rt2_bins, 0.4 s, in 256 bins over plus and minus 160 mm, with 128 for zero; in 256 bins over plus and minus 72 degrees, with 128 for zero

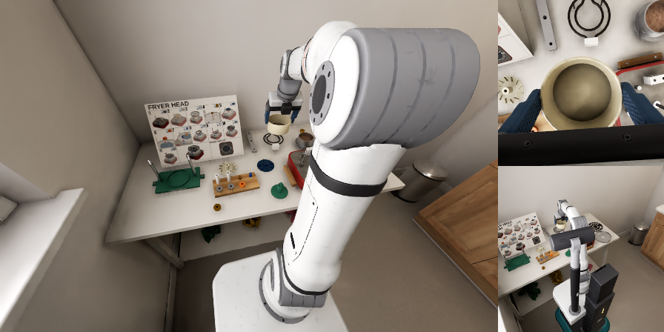R 550 -131 259, 32 -6 -94, -17 -98 0, 93. Base. Head -14 46. Camera 2 131 608, 68 -17 -72, -24 -97 0

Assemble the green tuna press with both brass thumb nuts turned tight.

0 118 175 116 128 128 143 60 128 128 128 128 128
